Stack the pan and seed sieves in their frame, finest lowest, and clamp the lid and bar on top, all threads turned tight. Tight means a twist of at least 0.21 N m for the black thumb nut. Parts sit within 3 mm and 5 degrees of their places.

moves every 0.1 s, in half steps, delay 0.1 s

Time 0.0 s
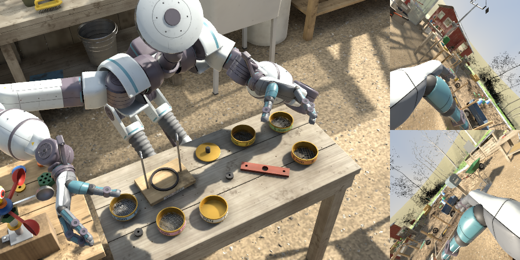C545 R427730404591519463461507408119t521486652i530630654m506630655e303732524 L559718478501514401400497498119t521513652i530370654m506370654e595790580

hold
R500498500 L500496500e494508494
R500490500e498494499 L499490502e475522480
R497480501e498486499 L497480501e459530469
R497470501e496476499 L498470499e451524468
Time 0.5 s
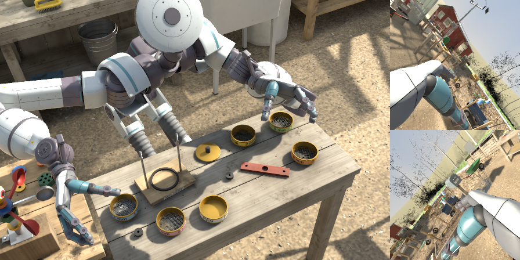C545 R427728404591518463461507408119t521486652i530630654m506630655e303730524 L559716478501514401400497499119t521513652i530370654m506370654e591793577

R497462501e497468497 L498462499e451512470
R500456500e497462497 L497456501e451502470
R500448500e499460497 L500450500e450494466
R502446501498500499500e499458497 L500446500e454488467
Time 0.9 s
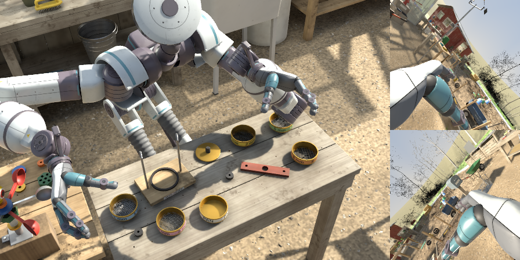C545 R426719404591519463461507408119t521486652i530630654m506630655e303723523 L558706479501514401400497499119t521514652i530370654m506370654e581793570

R500452500e499462497 L500452500e461484477
R500454500e497462497 L500454500499498497500e465480483
R500456500e497464497 L500456500e468478488
R500454500e497462497 L498454499e467476486
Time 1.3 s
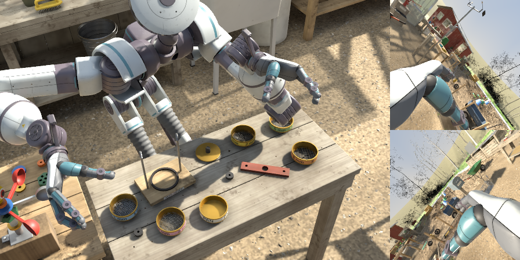C545 R427709404591518463461506408119t521486652i530630654m506630655e302715523 L558696479501514401400498498119t521514652i530370654m506370654e573789566

R500454500e497460497 L498452499e467472486
R500452500e497458497 L500452500e469470486
R500456500e497462497 L500456500e471470491
R500454500e497462497 L500456500e471470491
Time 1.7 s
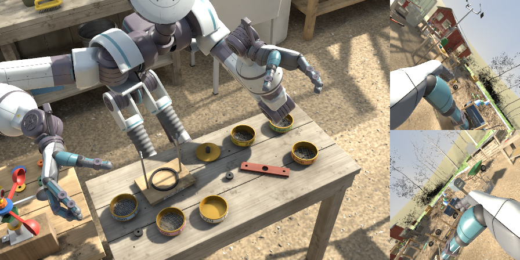C545 R426699404591518462461506408119t521486652i530630654m506630655e302706522 L558686479501514401400498498119t521514652i530370654m506370654e567783563

R499452502e497460497 L500450500e470466489
R499450502e497458497 L499450502e468466488
R497454501e497460497 L497454501e471466493
R498454499e497460497 L497454501e470466495
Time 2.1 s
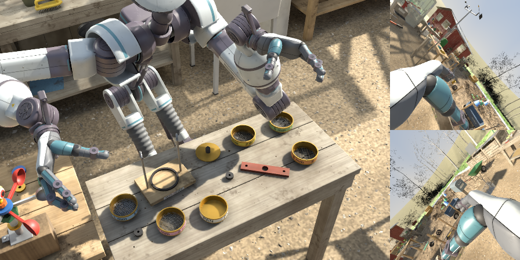C545 R426689405591518462461506408119t521486652i530630654m506630655e301698521 L558676479501514401400498498119t521514652i530370654m506370654e561776561

R500452500e497460497 L500452500498500499500e468464494
R500456500e497462495 L500454500e470466497
R499458502e495464496 L500460500e469468499
R499456502499500497500e495464496 L497456501e467464498
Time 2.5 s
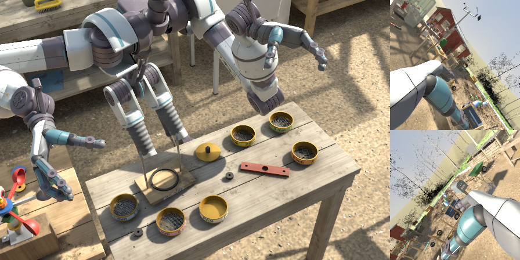C545 R426680405591518463461506408119t521486652i530630654m506630655e300690520 L558666479501513401400498498119t521514652i530370654m506370654e555768560

R499454502e495462494 L497454501e463462497
R498458499e495462494 L499456502e463464503
R498458499e494460492 L500458500e459464504
R500458500e494460492 L500458500e453464504
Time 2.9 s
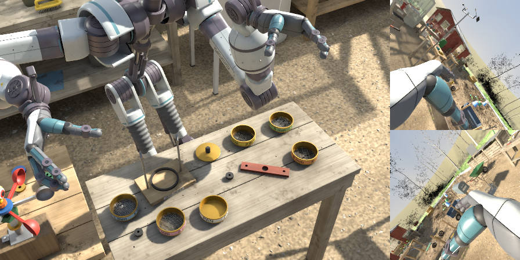C545 R426670405591516463461506408119t521486652i530630654m506630655e299682519 L558657479501513401400498499119t521514652i530370654m506370654e547761561

R502458501e495458490 L500460500e446464504
R503466499501500503500e495460488 L501468498e443468508
R503476499e495464488 L501478496502500501500e443476514
R501486496e497474491 L504490495e445484508
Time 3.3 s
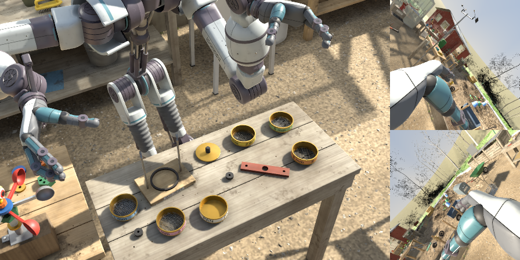C545 R426663405591517463461506408119t521486652i530630654m506630655e298674517 L558650479501513401400498499119t521514652i530370654m506370654e536754562

R503498497502500501500e500482494 L505500497502498501500e449498497
R504508495 L504512495e461508490
hold
R500494500 L500494500500500500500
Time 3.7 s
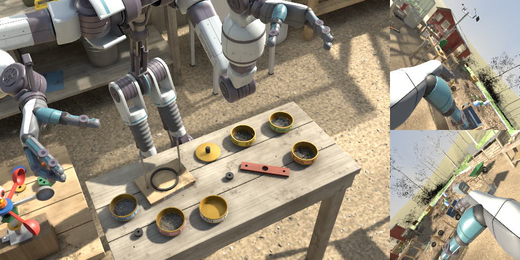C545 R427664404591518463461507408119t521486652i530630654m506630655e298672516 L559651478501514401400497498119t521514652i530370654m506370654e528755562

hold
hold
hold
R502496501 L500496500
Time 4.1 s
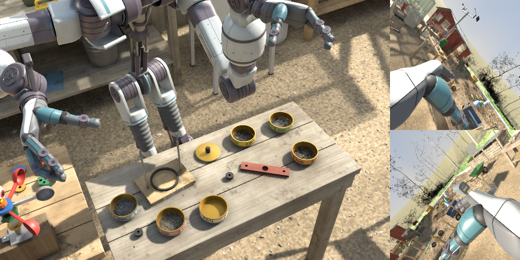C545 R427663404591518463461507408119t521486652i530630654m506630655e298672516 L559651478501514401400497498119t521514652i530370654m506370654e528754562

R507498498 L504498499 B498499499
R509498497 L509498499 B497498499
R509498499 L508498500 B496498499
R511496499500500500500 L510494503 B496498498
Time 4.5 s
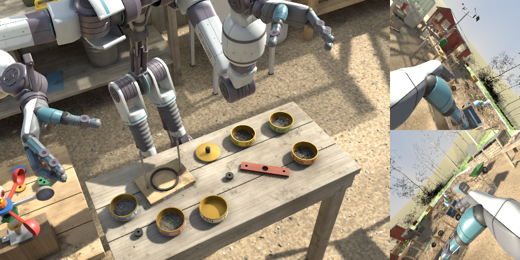C545 R427663404591518463461507408119t521486652i530630654m506630655e298672515 L559651478501515401400497499119t521514652i530370654m506370654e527754562

R518498497 L514496502500498500500 B495497497
R523498494 L518498501 B494497497
R523500493500498500500 L521500500 B493497497
R525498493 L523498501498498499500 B492496497
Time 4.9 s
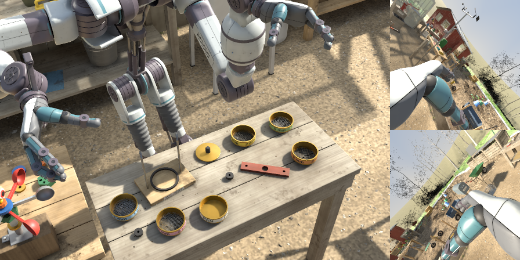C545 R427664404591519463461507408119t521486652i530630654m506630655e297673513 L559651478501515401400497499119t521514652i530370654m506370654e526754563

R526496496500498500500 L524496503 B491495497
R531498495 L525498501500498500500 B491495496
R531500493500498500500 L527498500 B490495496
R536500490 L532498499500498500500 B489494495
